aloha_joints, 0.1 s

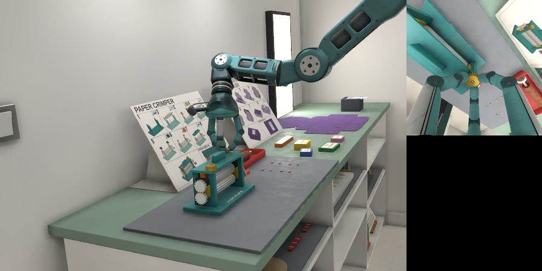R joints 24 43 57 41 -106 86, 569 -138 995, -1 0 -100, -18 -98 0, 20, tips 0 -21 151, 15 8 150, -15 9 149. Torso joints 812. Base. Camera 561 1089 1277, 6 -98 -19, -100 -4 -7
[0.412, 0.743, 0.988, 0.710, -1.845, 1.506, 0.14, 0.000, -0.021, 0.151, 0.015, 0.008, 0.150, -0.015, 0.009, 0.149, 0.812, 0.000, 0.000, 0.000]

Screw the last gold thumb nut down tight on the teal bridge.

[0.410, 0.667, 1.137, 0.704, -1.719, 1.757, 0.03, 0.000, 0.005, 0.136, -0.015, -0.009, 0.127, 0.015, -0.008, 0.126, 0.812, 0.000, 0.000, 0.000]
